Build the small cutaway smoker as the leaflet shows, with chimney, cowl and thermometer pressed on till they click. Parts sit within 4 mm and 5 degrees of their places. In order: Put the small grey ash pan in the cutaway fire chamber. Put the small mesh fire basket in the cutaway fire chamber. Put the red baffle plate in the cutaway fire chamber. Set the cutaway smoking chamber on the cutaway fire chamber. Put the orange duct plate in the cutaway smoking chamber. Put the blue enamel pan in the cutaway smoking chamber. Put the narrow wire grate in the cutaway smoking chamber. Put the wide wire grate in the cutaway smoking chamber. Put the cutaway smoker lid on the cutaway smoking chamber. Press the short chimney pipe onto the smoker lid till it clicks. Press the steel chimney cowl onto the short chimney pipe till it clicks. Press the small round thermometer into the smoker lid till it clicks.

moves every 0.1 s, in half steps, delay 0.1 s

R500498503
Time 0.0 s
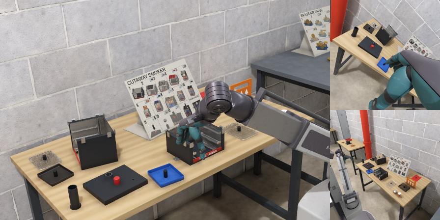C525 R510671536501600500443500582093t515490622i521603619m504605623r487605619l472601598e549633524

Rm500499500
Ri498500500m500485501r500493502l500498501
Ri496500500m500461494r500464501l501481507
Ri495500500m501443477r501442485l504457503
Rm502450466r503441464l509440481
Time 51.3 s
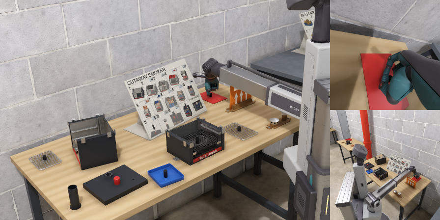C525 R550744808499600490514510599000t519542600i522552600m507532569r493529564l483529563e566692766

R503450500
R503430500
R501414501
R501400501
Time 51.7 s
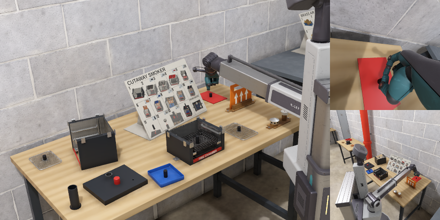C525 R550734808499600490514510599000t519542600i522552600m507532569r493529564l483529563e566684766

R503392497
R511392485500498500500
R520398472500494500500
R534420448500490500500
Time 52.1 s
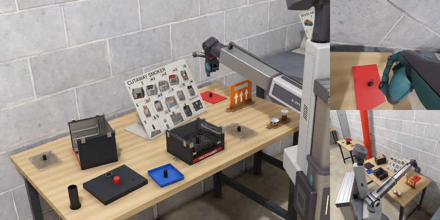C525 R550713807499600491513509599000t519542600i522552600m507532569r493529564l483529563e567665765

R543442426500486500500
R548468409499484499500
R545484400499482499500
R541498396497478500500
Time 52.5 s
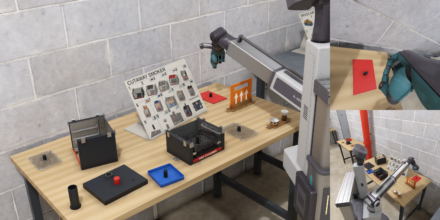C525 R558700793500600491504509599000t519542600i522552600m507532569r493529564l483529563e576654751

R534500395497476500500
R525502393499476499500
R519502390499474499500
R511502388497470500500
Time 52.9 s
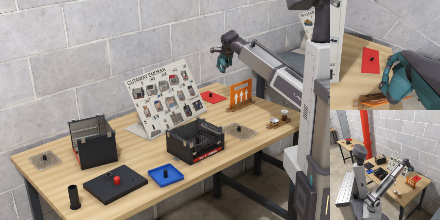C525 R565699771501600491488509599000t519542600i522552600m507532569r493529564l483529563e587655731

R504502392497470500500
R494502391497468500500
R485502392497466500500
R475502391497464500500
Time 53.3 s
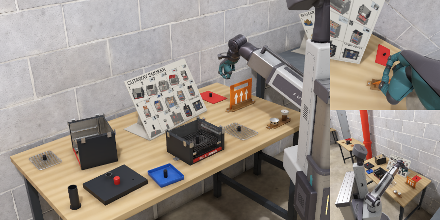C525 R566699748503600491468510594000t519542600i522552600m507532569r493529564l483529563e593656711

R468502392499462499500
R460502398499462499500
R453500400497462500500
R449502402497462500500
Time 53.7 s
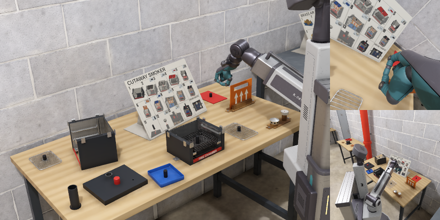C525 R560699725507599492444510582000t519542600i522552600m507532569r493529563l483529563e593657695

R445504403497462500500
R442508403497462500500
R441512405497462500500
R441516408497464500500
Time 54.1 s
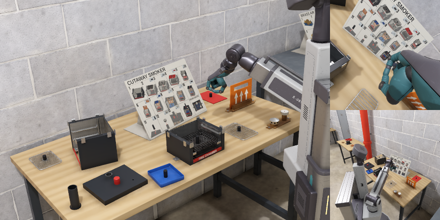C525 R549700705509599494424511565000t519542600i522552600m507532569r493529563l483529563e588658682

R441518408497466500500
R442522406497466500500
R443526405497466500500
R448526406497468500500
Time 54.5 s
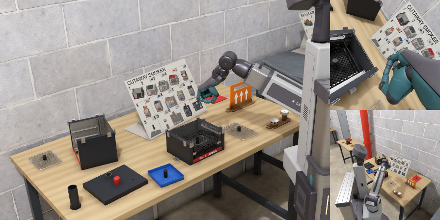C525 R536704685511599496411512544000t519542600i522552600m507532569r493529563l483529563e579661671

R449526407499470501500
R457524414499472501500
R463520425499476501500
R472516442497482500500
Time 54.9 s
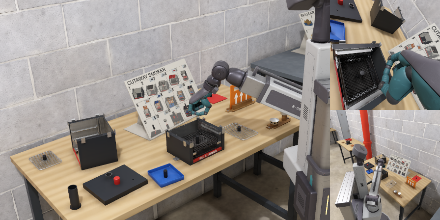C525 R526709666512599498404512523000t519542600i522552600m507532569r493529563l483529563e571665659

R481512458497486500500
R491506478
hold
hold
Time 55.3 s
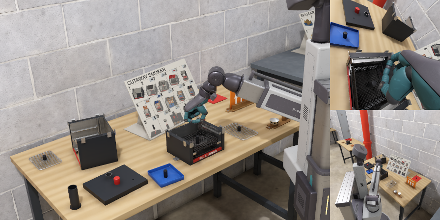C525 R522712657513599499402513514000t519542600i522552600m507532569r493529563l483529563e567667654

hold
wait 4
R504494522500504500500t498495504i497507504m499504517r499502514l500502505
R506490544500510500500t498491504i496511504
R513482572500520500500t498490504i496513504
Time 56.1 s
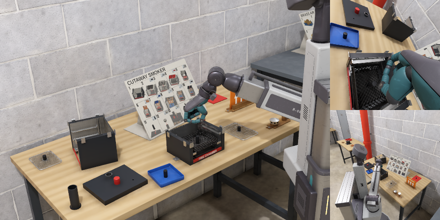C525 R522712658512599498402512514000t519541601i522553601m507533574r493529566l483529565e567667655

R517476591501526501500t499489501i497512502r499501503
R522472607501530501500t499489501i498511501r499500501l500501501
R525472612500532500500t499490502i499509500
R526472614500532500500t500494500i499506500l500501501
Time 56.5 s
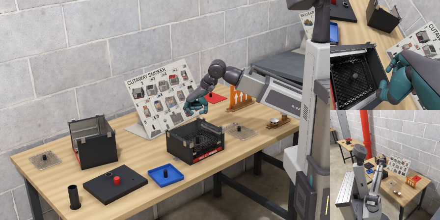C525 R525707675511599496406512531011t517527604i517569605m506536586r491531577l482531568e569663666

R528472612501532501500t500497500l500501502
R532472613501532501500
R536472612500532500500
R537472610500534500500
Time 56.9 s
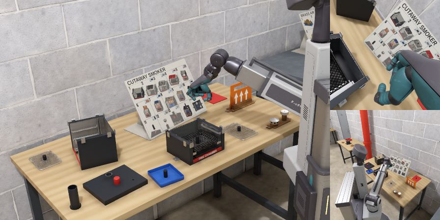C525 R530702698510599494415511552019t517521605i517575605m506536586r491531578l482532570e573658681

R537472610503534500500
R537476610503534500500
R539478612503534500500
R540482613500534500500
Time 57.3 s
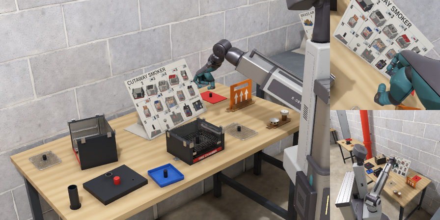C525 R538697720508599492430511570020t517521605i517575605m506536586r491531578l482532570e576653696

R542484611500534500500
R542490611503536500500
R539492612503536500500
R538496613503534500500
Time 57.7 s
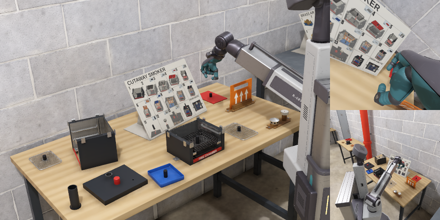C525 R546693743505599490449511585020t517521605i517575605m506536586r491531578l482532570e579650712

R535498613503534500500
R531506615503536500500
R525514615501536501500
R518530611501534501500
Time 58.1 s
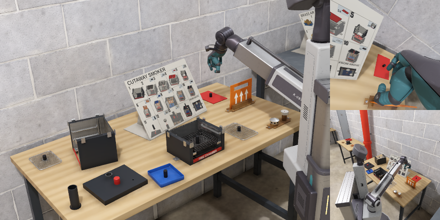C525 R553693766503599490472511595020t517521605i517575605m506536586r491531578l482532570e580650730

R510546607503530500500
R501564596501528499500
R494578587501524499500
R488588573503520500500
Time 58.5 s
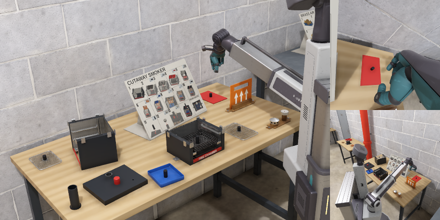C525 R556702788500599489494511599020t517521605i517575605m506536586r491531578l482532570e576656748

R484596564503516500500
R481600556501514501500
R480596552501514501500
R482578540501510501500
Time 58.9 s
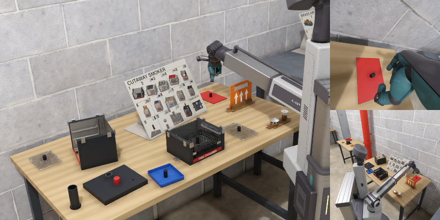C525 R553722802499599490507510599020t517521605i517575605m506536586r491531578l482532570e571673760

R486554528501508501500
R492528515
R497510506
hold
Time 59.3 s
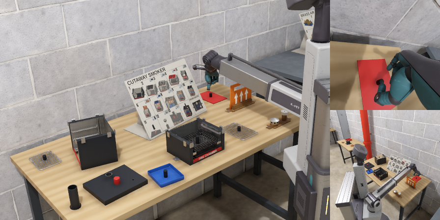C525 R549734808498600491513510599020t517521605i517575605m506536586r491531578l482532570e566683766

hold
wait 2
R501500499
hold
hold
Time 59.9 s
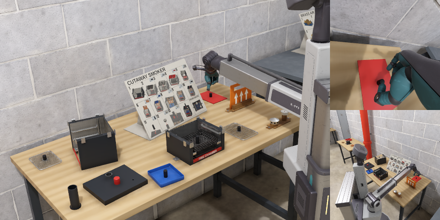C525 R549734808498600491513509599020t517521605i517575605m506536586r491531578l482532570e566684766

R501498501
hold
R504500501t500501499i500499500
R514510499499500499500t501505499i501496500
R524522500500500497500
R523532499t500504499i500496500
R514536499t500503500i500496500
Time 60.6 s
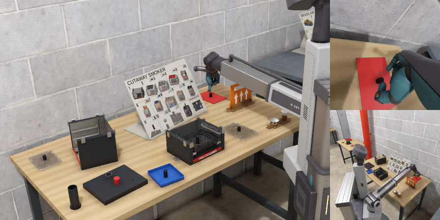C525 R552736808499600491513510599015t517525604i517572605m506536586r491531578l482532570e568686765

R507536501i500496500
R504530501t500502500i500496500
R501516501t500502500i500496500
R500506500t501503500i501496499
